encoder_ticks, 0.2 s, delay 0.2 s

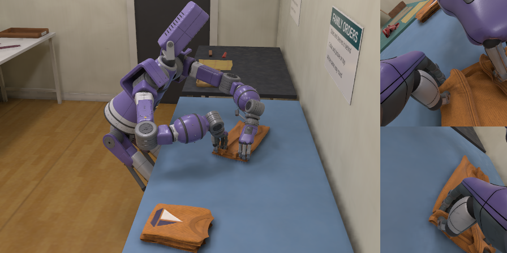R joints 73 60 -45 113 97 -73 -51, 428 -179 816, 1 0 -100, 0 100 0, 10, tips 16 40 120, 21 63 123, 4 68 123, -12 68 121. L joints 110 -3 -84 54 100 -57 -41, 552 -180 816, 0 -1 -100, 0 100 -1, 12, tips 16 -38 120, 20 -64 123, 4 -67 124, -13 -68 122. Torso joints 334. Base. Camera 914 -1797 1720, -33 85 -42, 93 36 0
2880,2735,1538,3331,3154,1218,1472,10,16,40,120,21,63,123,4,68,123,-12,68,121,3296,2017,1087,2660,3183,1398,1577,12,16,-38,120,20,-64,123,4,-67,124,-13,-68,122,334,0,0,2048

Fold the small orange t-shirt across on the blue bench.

2878,2729,1534,3330,3147,1220,1476,0,16,45,119,20,57,122,4,62,122,-12,62,121,3292,2025,1086,2664,3182,1397,1573,5,16,-40,121,20,-59,123,4,-63,123,-13,-61,122,334,0,0,2048
